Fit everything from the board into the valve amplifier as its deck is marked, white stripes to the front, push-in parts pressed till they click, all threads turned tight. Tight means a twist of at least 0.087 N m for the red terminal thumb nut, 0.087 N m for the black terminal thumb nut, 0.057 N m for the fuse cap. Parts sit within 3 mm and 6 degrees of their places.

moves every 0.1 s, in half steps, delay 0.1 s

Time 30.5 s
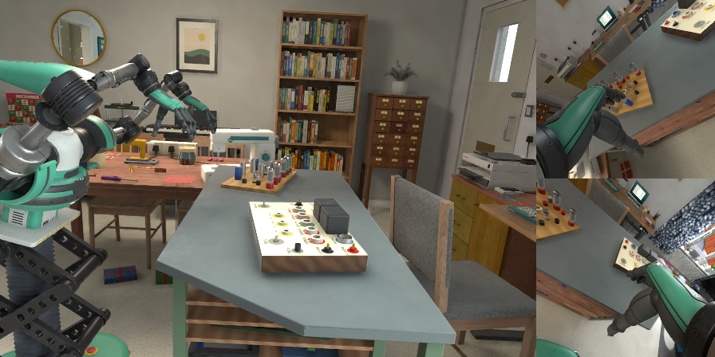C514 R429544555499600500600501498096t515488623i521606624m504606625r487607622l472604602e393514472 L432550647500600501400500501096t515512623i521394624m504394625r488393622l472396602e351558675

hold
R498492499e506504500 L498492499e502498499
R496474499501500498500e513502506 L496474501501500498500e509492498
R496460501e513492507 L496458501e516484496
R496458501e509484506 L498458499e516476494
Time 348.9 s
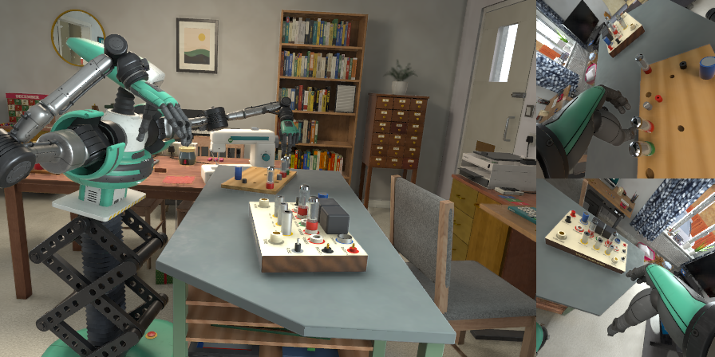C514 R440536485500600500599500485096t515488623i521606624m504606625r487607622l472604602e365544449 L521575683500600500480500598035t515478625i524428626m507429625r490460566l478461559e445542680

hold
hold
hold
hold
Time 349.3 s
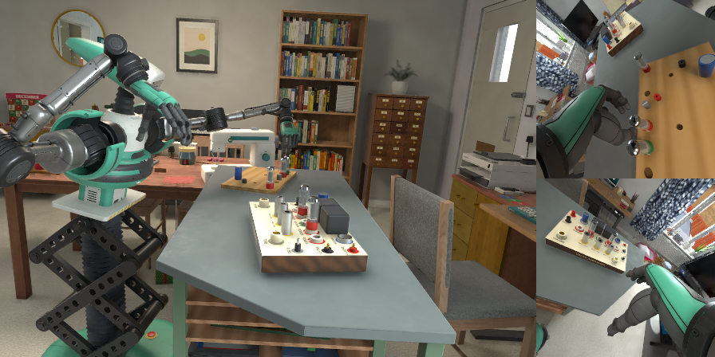C514 R439536485500600500599500485096t515488623i521606624m504606625r487607622l472604602e365544449 L521575684500600500480500598035t515478625i524428626m507429625r490460566l478461559e444543680

L500508498
L500516498
L500528500e500506506
L500534500t500497500i500503500m500502500e498508506
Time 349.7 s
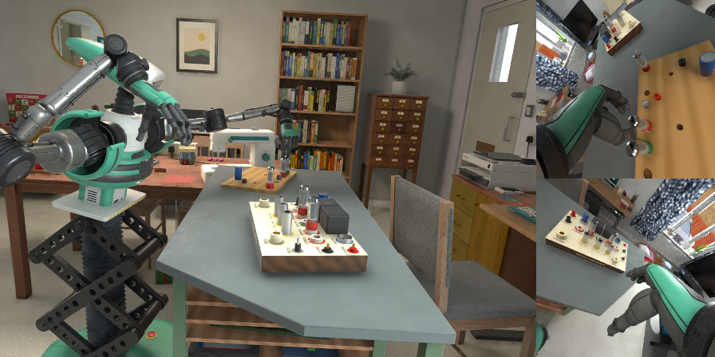C514 R439536485500600500599500485096t515488623i521606624m504606625r487607622l472604602e365544449 L521578683500600500480500598035t515478625i524428626m507429625r490460566l478461559e444544681

L500528500t500494500i500506500m500505500e498508506
L500520502e500510504
L500512500t500495500i500506500m500505500e502506504
Lt500495500i500503500m500505500e500502504
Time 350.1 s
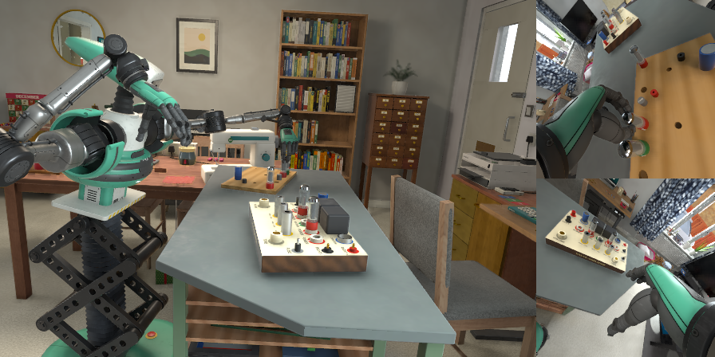C514 R439536485500600500599500485096t515488623i521606624m504606625r487607622l472604602e365544449 L521583683500600500480500598025t515473625i524433626m507433625r490460566l478461559e443546681

L500502500t500495498i500503499m500502499
Lt502482494i499508497m499506497r500500498l501500498
Lt503472490i498513496m499511495r500500497
L500502500t503470488i498515495m499513494r500500497l501500497
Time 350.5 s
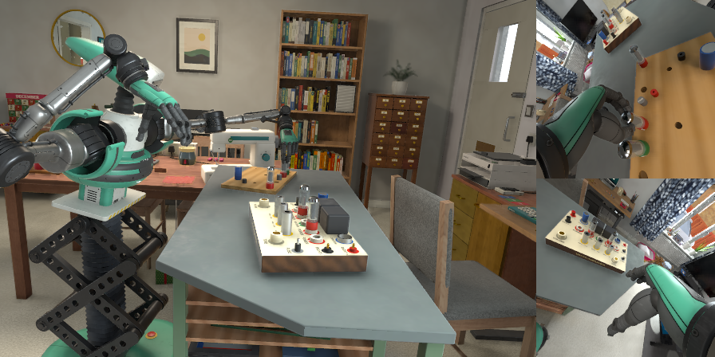C514 R439536485500600500599500485096t515488623i521606624m504606625r487607622l472604602e365544449 L521584683501600500480500598021t515471624i524435625m506435625r490460565l479461558e443546682

Lt503471489i497516495m500514495r500500497
L500498500r500500497l501500498
L500484500r500500497l500500498
L500468496500498500500m499514494r500500497l500500498
